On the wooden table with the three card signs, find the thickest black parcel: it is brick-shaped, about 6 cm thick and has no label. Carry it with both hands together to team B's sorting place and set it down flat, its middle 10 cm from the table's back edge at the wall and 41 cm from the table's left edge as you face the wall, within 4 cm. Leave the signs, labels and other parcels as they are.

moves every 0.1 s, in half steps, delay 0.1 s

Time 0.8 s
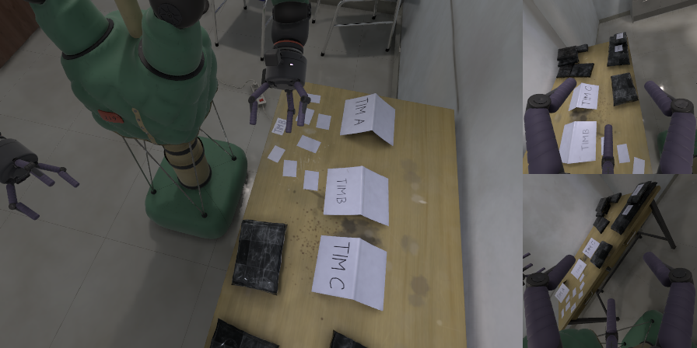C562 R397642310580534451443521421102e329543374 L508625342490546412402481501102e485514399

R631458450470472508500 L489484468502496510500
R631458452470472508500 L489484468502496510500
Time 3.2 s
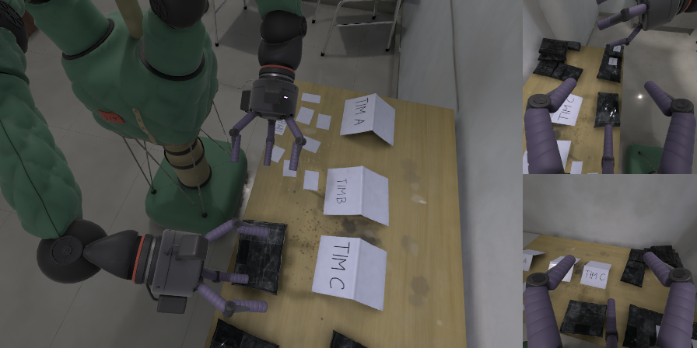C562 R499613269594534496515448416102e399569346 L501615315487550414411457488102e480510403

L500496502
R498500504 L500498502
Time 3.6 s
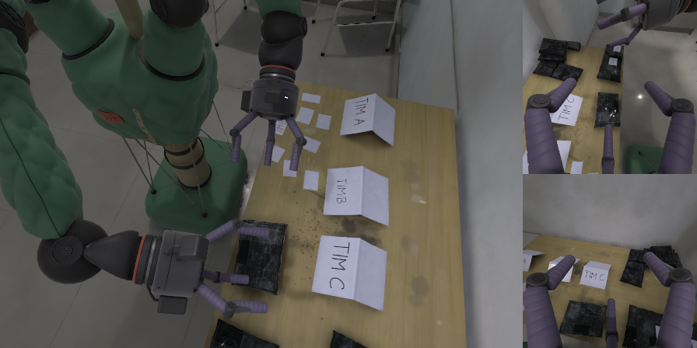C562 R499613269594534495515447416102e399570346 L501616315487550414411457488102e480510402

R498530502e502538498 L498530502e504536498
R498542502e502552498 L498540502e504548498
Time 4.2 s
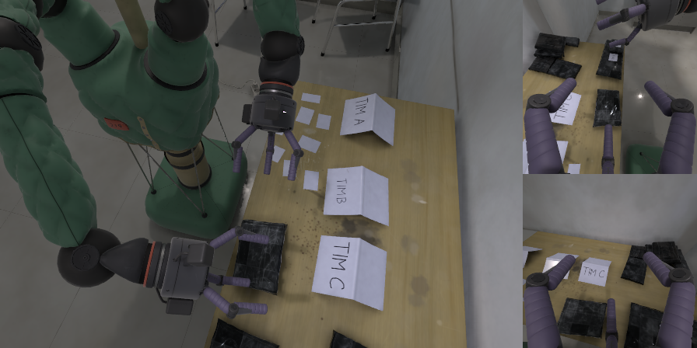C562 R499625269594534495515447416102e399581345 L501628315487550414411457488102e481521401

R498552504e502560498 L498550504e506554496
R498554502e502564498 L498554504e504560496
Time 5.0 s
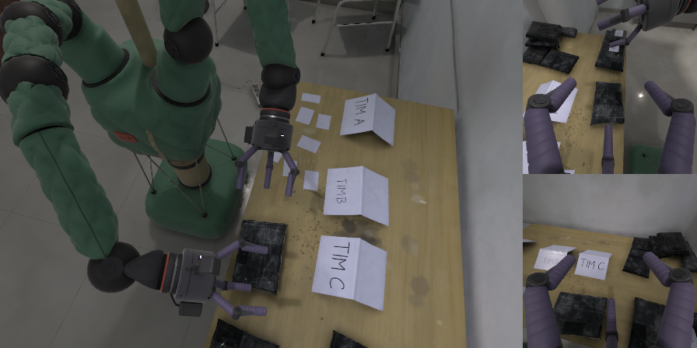C562 R499642269594534495515447416102e399597345 L501644315487550414411457488102e481538401

R498542504e502552498 L498544502e506550496
R498548502e502558498 L498548502e506554496
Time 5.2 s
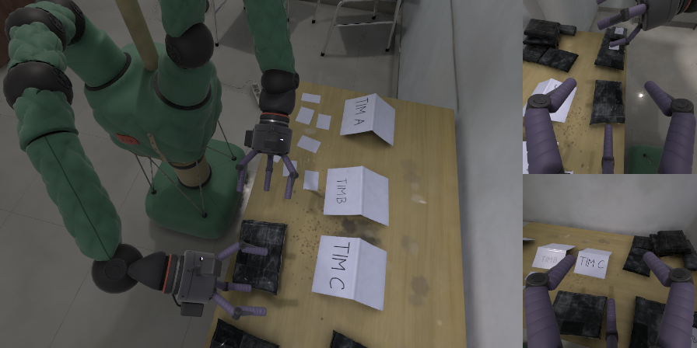C562 R499645269594534495515447416102e399601345 L501648315487550414411457488102e481541401

R498550504e502560500 L498550502e504556498
R498552504e502562500 L498552502e504558498
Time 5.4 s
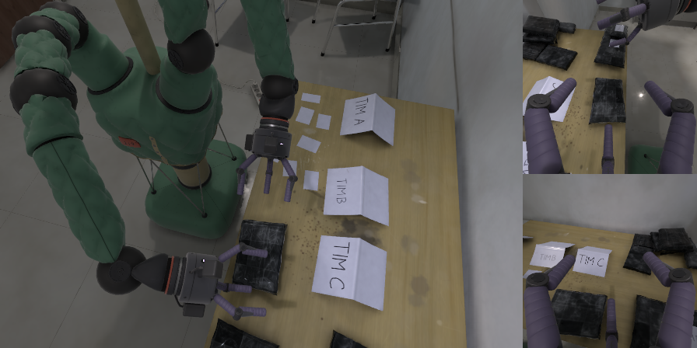C562 R499650269594534495515447416102e399605345 L501652315487550414411457488102e481546401

R498552504e502564500 L500552502e502560498
R498552502e502564500 L500554504e504560498
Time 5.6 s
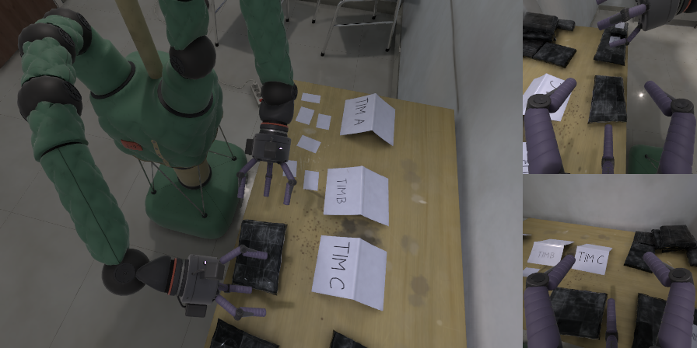C562 R499654269594534495515447416102e399610345 L501657315487550414411457488102e481550401

R498556502e502564498 L500554504e502562498
R498554502e502564498 L498556504e504560496
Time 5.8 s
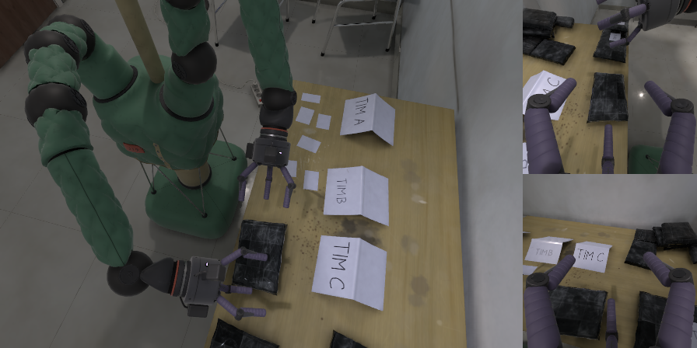C562 R499658269594534495515447416102e399614345 L501661315487550414411457488102e481555401

R498552504e502560500 L498552502e504558498
R498552504e502562500 L498552502e504558498
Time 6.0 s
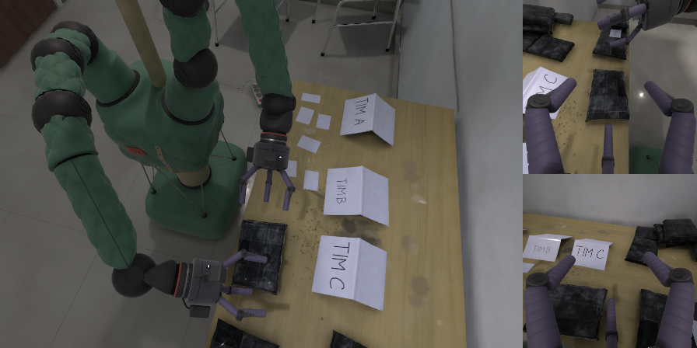C562 R499663269594534495515447416102e399619345 L501666315487550414411457488102e481559401

R498552502e502564500 L498552502e502560498
R500552502e504562500 L498550502e502558498
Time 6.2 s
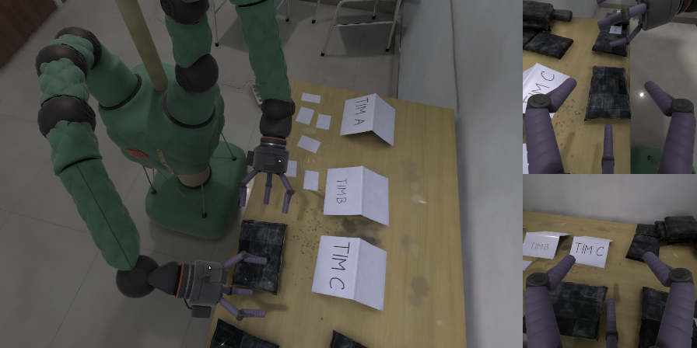C562 R499667269594534495515447416102e399623345 L501670315487550414411457488102e481563401

R500544502e502554500 L498544502e502552498
R498532502e502546500 L500532502e496546504
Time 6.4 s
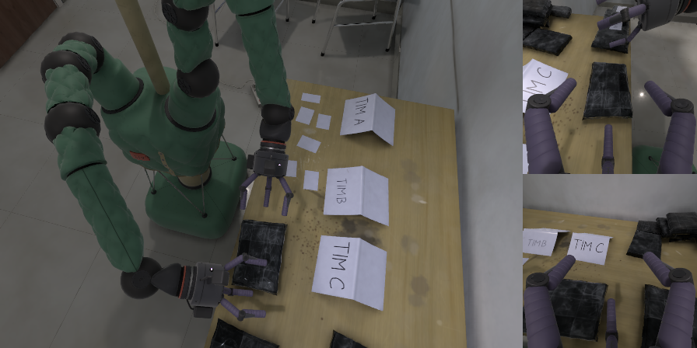C562 R499671269594534495515447416102e399627345 L501674315487550414411457489102e481568401

R498520504e500534500 L498520502e496532504
Le498520502
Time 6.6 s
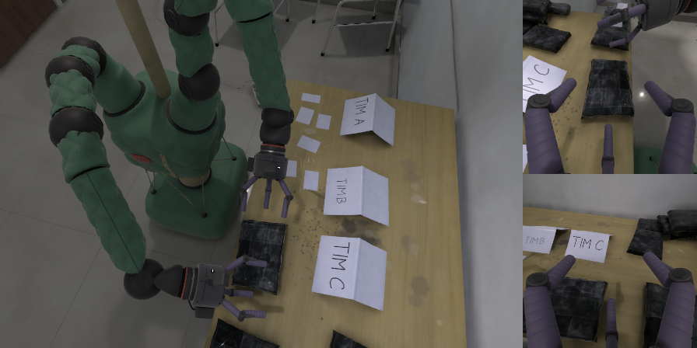C562 R499674269594534495515448416102e399630345 L501677315487550414411457489102e480571402

hold
hold
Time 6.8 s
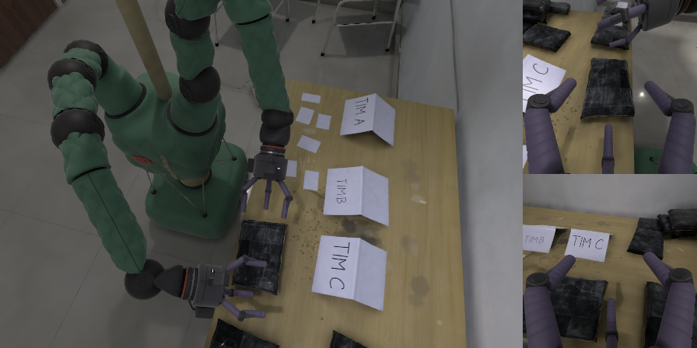C562 R499674269594534495515447416102e399631345 L501677315487550414411457489102e480571403

hold
hold
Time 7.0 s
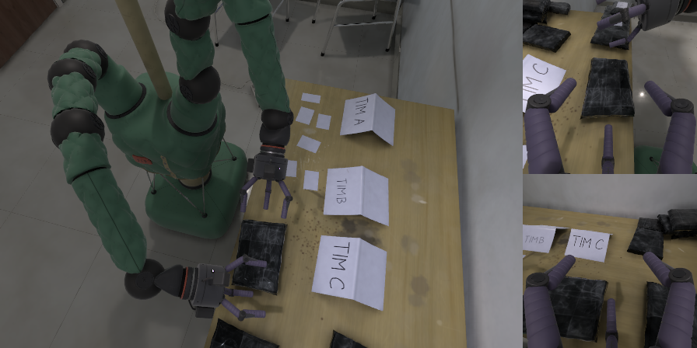C562 R499674269594534495515447416102e399631345 L501677315487550414411457489102e480571402

L500498502
hold
R500510502500500502500 L500508504496500500500
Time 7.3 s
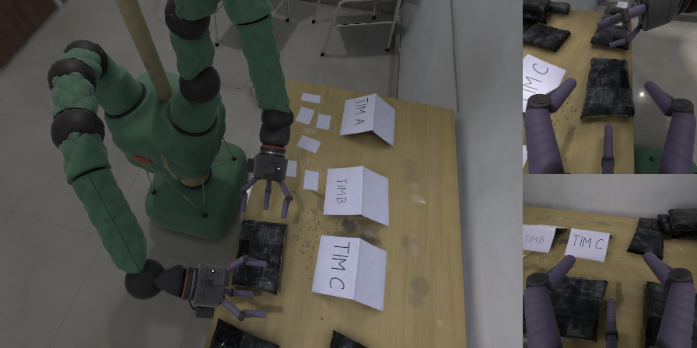C562 R499674269594534495515447416102e399631345 L501677315487550414411457488102e480571402

R502530502500502506500 L500528506490502502500
R504552502500504512500 L500550506486502502500
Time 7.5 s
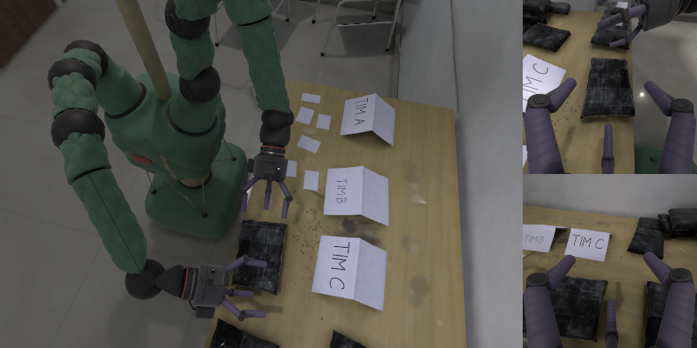C562 R499676269594535495515448416102e399632345 L501678316487549414411456489102e481572401

R506566504500504514500 L500566502482502502500
R504566506500504514500 L500566498482500502500
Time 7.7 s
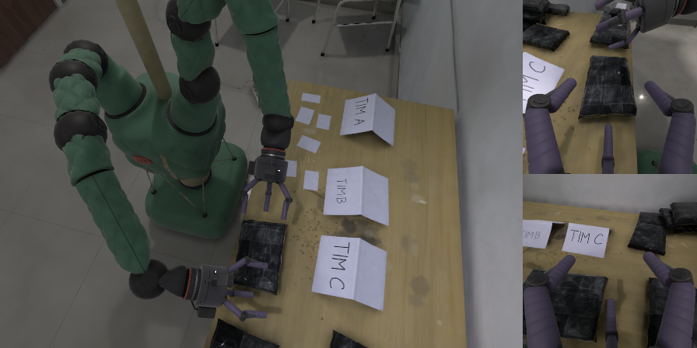C562 R500681269592538494516448416102e400633345 L501683316485545412411455492102e487576397

R502556506500502512500 L498560496484500502500
R500538506500502508500 L498544496488498502500
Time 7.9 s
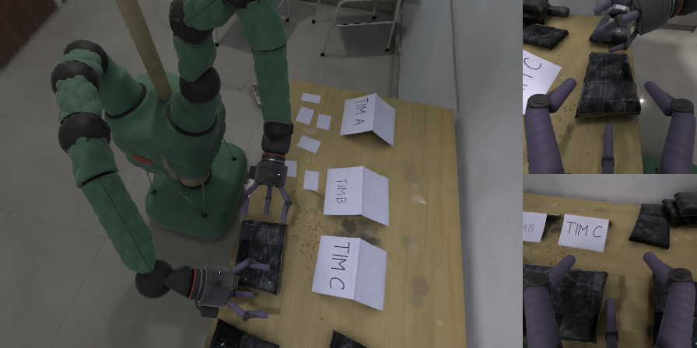C562 R500687270591542494517449416102e401635345 L501689315485540410411454494102e493581392

R498520506
hold
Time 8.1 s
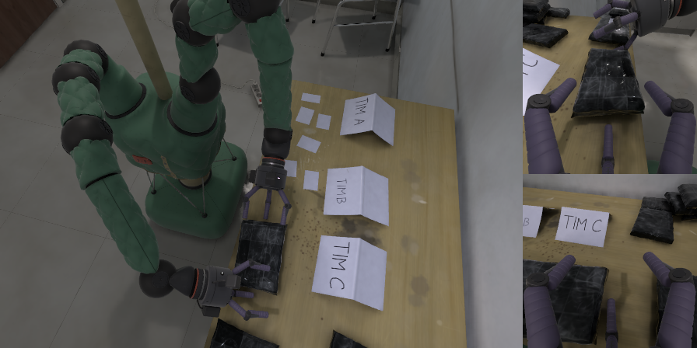C562 R501689270590543493518449416102e402636345 L501692315485538409412454495102e496584390

R498500504500500502500
hold
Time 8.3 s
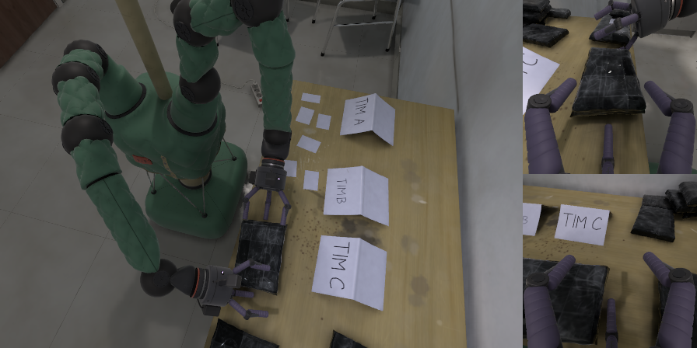C562 R500689270590544493518450416102e402636345 L501692315485538409412454495101e496585390

hold
hold
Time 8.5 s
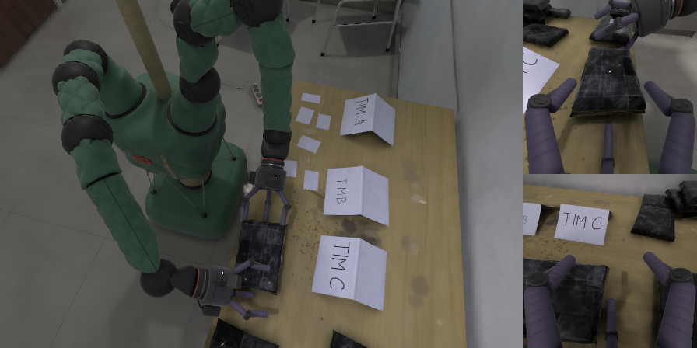C562 R500689270590544493518450416102e402636345 L501692315485538409412454495101e496585390

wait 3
R498494504
hold
hold
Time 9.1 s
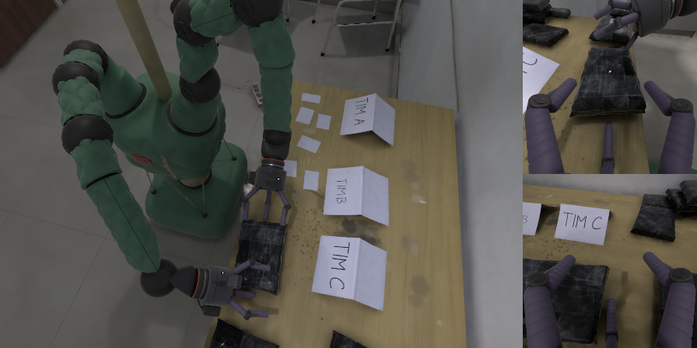C562 R500689270589544493518450416102e402635345 L501692315485538409412454495101e496585390

hold
R498496510 L498496488
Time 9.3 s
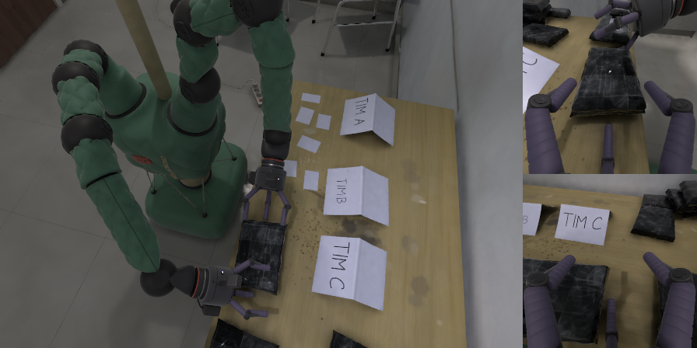C562 R500689270589544493518450416102e402635345 L501692315485538409412454495101e496585390

R498494514 L496496476500502500500
L493496466
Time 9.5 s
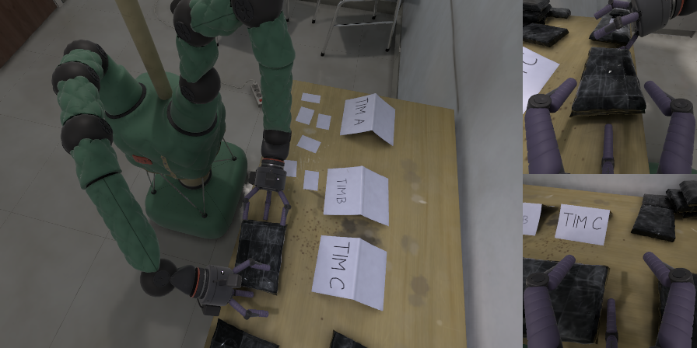C562 R500689271589544493519450416102e401634346 L501692314485538409412453495102e496585389

L491496462498502500500
L491494462492500500500
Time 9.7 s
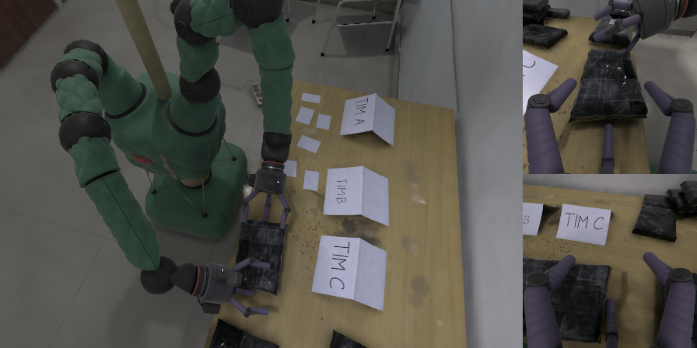C562 R500689272590544493518450416102e401633346 L500692311485538409412454495102e496585388

L491492462486500502500
L493490466480500502500
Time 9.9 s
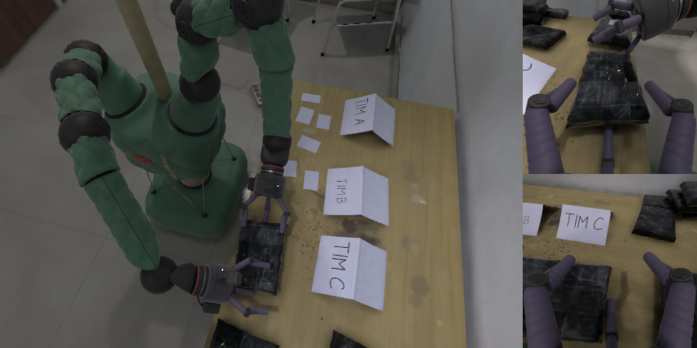C562 R500689271589544493518449416102e401633346 L500692308485537408412453496102e497586387

R502498510 L496488470476500504500
R502498510 L498492478476500504500
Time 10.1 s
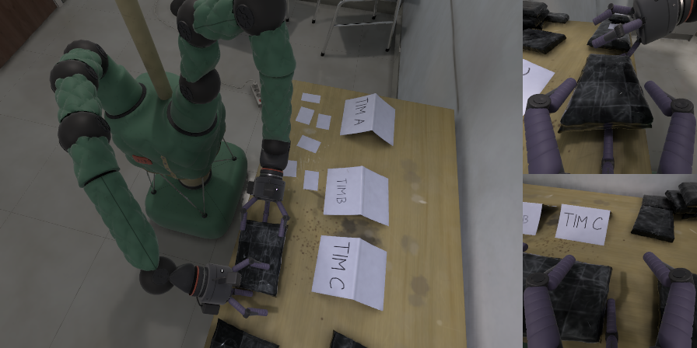C562 R500689271589544493519449416102e401633346 L499692306484532407412453499102e499589385

L500494486478500502500
L500496492484500502500
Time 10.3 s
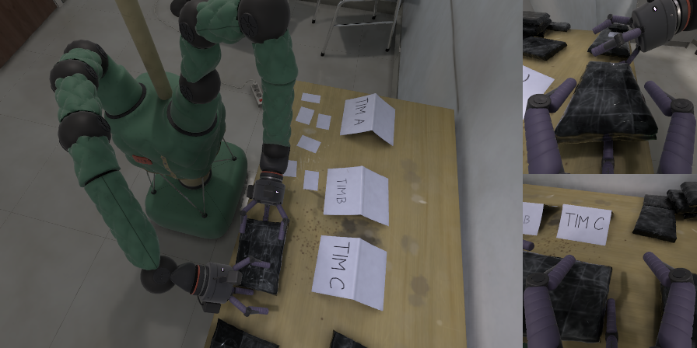C562 R501689272589544493519449416102e401633346 L499691304484526405413451502102e501591383

hold
hold
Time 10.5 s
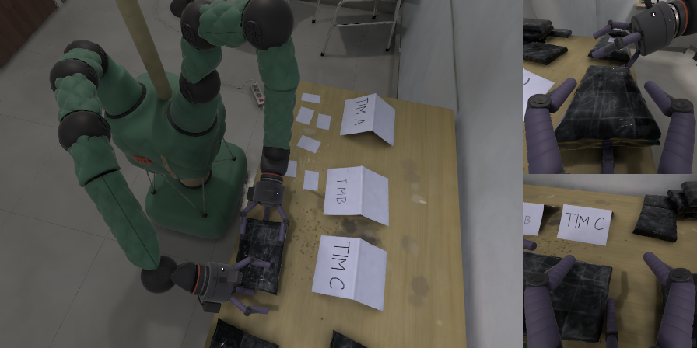C562 R501689272589544493519450416102e401633346 L499691303484522404413451504102e502593382

L500496502498500500460
L500496502500500500460
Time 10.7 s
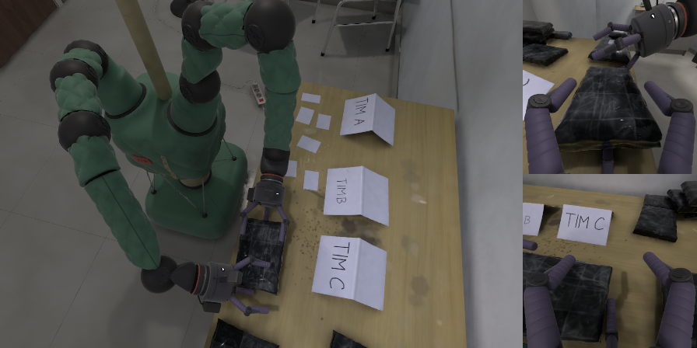C562 R501689272589544493519450416102e401633346 L499691303484521404413451504102e502593382

L500496502500500500460
hold
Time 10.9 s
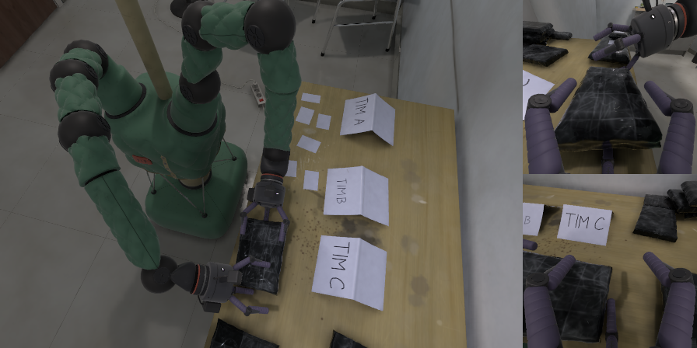C562 R501689272589544493519450416102e401633346 L499691303484521404413451504101e502593382

hold
L498496502500500498460
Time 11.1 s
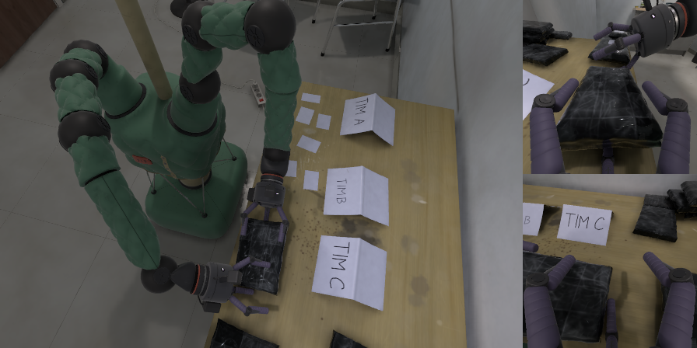C562 R500689272589544493518450416102e401633346 L499691303484521404413451504083e502593382

L498494500498500498460
L498498502500500500490
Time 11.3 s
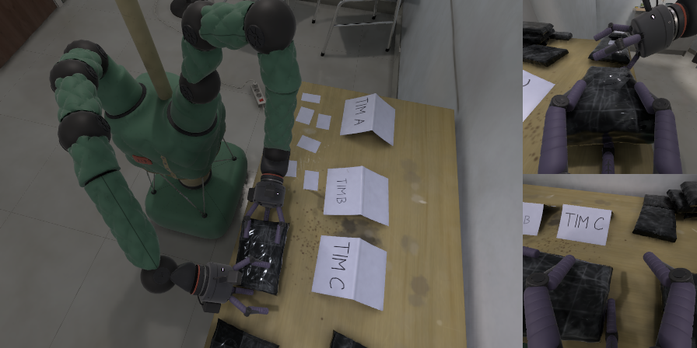C562 R500689272589544493519449416102e401633346 L499691303484521404413451504078e502593382

L498498500500500500490
L498498500500500500490
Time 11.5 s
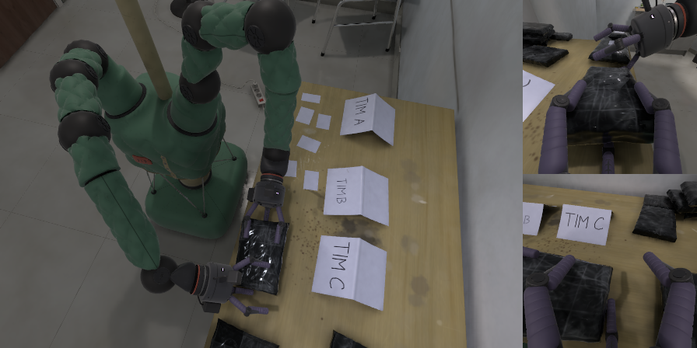C562 R500689272589544493519449416102e401633346 L499691303484520403413451504078e502594382

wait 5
R508484512 L506486504
R516470520 L516474508
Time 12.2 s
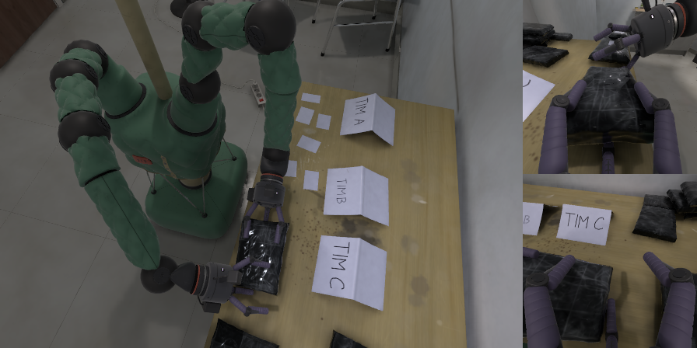C562 R500689272589544493519449416102e401633346 L499691303484520403413452504078e502594382

R530452526500502498500 L528456514
R538442529502502496500 L538444515500500500500
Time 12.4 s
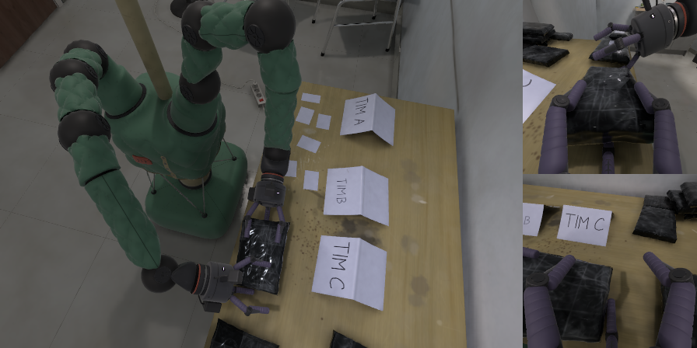C562 R502687273589544493518449416102e402631347 L501690304484521404413451504078e501591384

R544440529502502494500 L544442515
R544444527 L546446515
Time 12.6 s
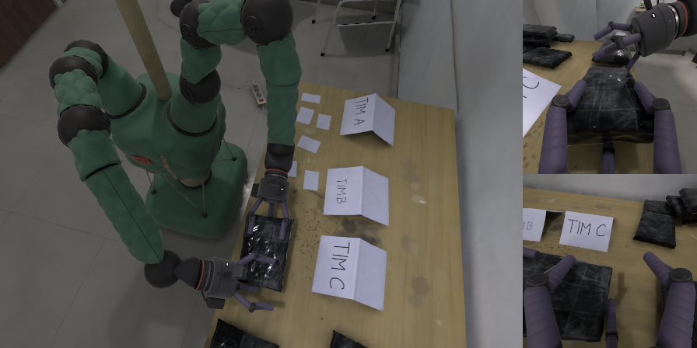C562 R505683274590543492517448416102e403628348 L504686306483521404413451504078e500588387

R532460523504500494500 L534462511
L520476506498500500500
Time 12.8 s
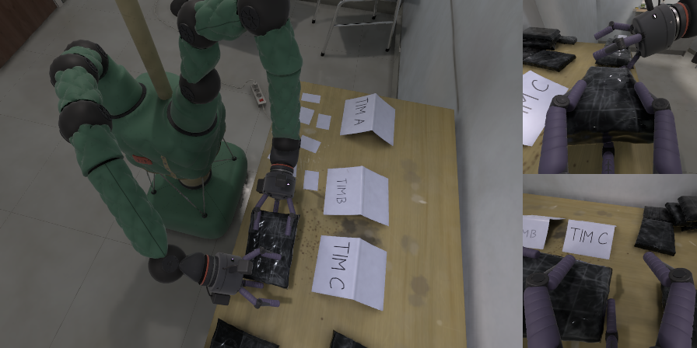C562 R508679276590542491516448416102e405627350 L508682307483521404413451504078e498586389

hold
R502492510
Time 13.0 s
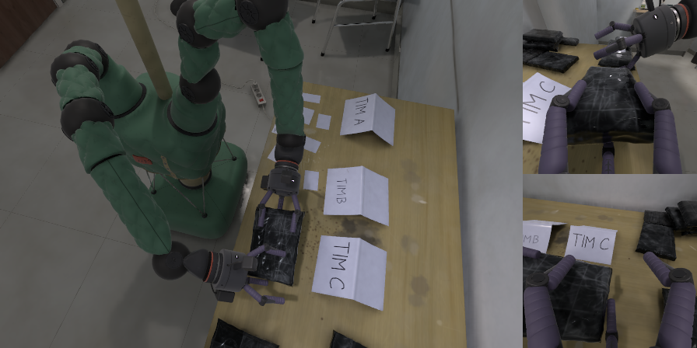C562 R510678276591541492516448416102e405627350 L509680308483521404413451504078e498585389

hold
L498494496
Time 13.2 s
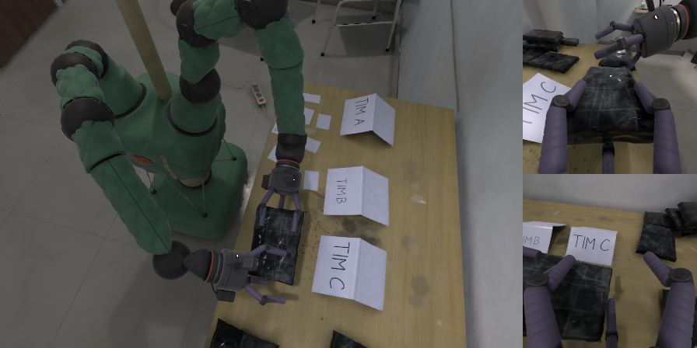C562 R510677276591541492516448416102e405627350 L509680308483521404413451505078e498585389

R504492510 L502492498
R520482518502502496500 L520482504498500500500
R540468527502502492500 L544470513498502500500
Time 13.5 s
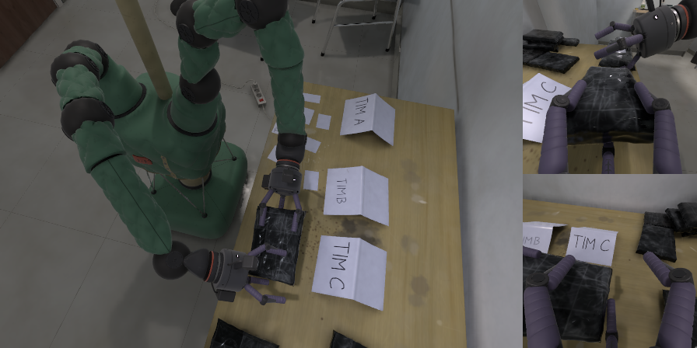C562 R510677276591541492516448416102e405627350 L510680308483521404413451504078e498585389

R565458539502504488500 L572462525498504500500
R585456549502506482500 L597462534498506500500
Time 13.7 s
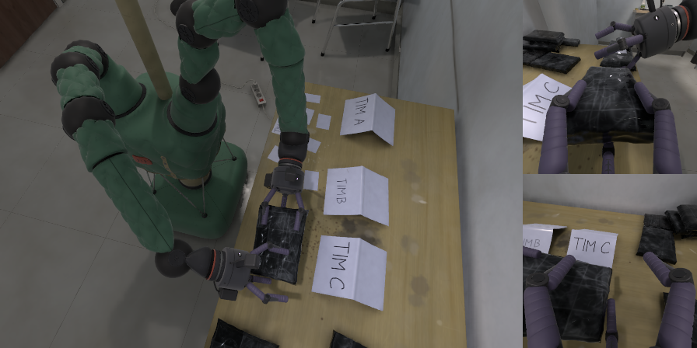C562 R513675278592539491514447416102e407626351 L513678309482522404413451505078e498584391

R599464556502508478500 L615470542498506500500
R607474560502510476500 L625480546498508500500
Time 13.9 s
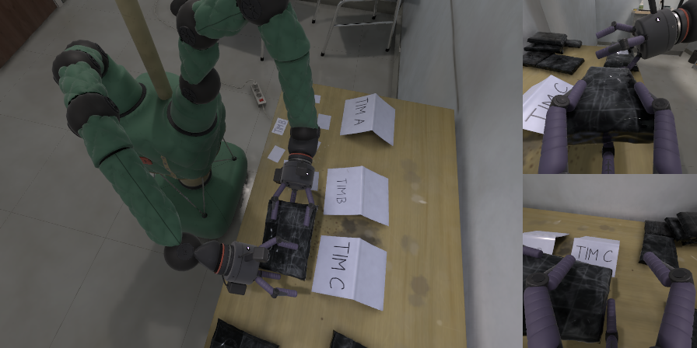C562 R520672281593534489510446416102e411626354 L521675312480521404413451507078e501584391

R609484564502510474500 L631488548498508500500
R611488566500510474500 L633492550498508500500
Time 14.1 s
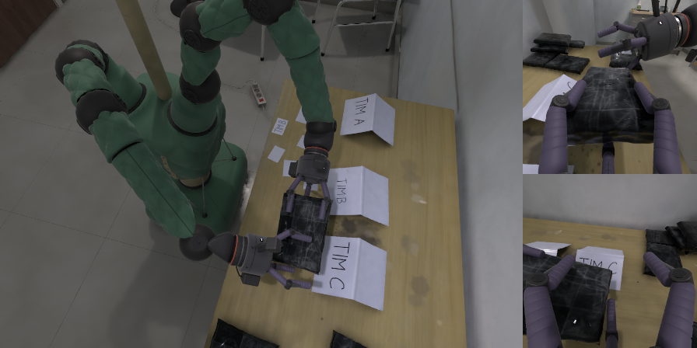C562 R528670285595528486504445417102e415627357 L531674316477522405414451510078e505586392

R613492566500510476500 L635494550498508498500
R615492566500510480500 L635496550498508500500
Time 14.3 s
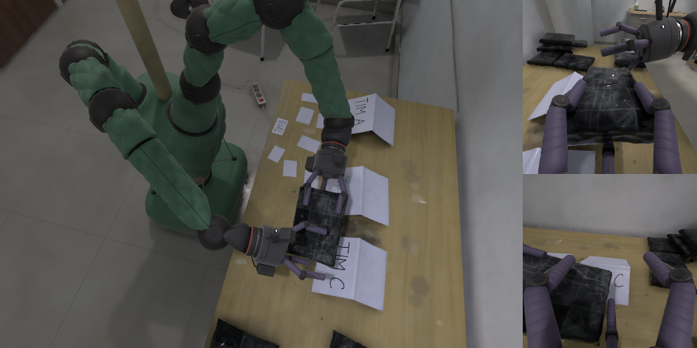C562 R537670289596522483498444417102e420631360 L541674320474522406414450512078e510589392

R617496564502510484500 L635498548498506506500
R615498564502508486500 L635500546502502514500
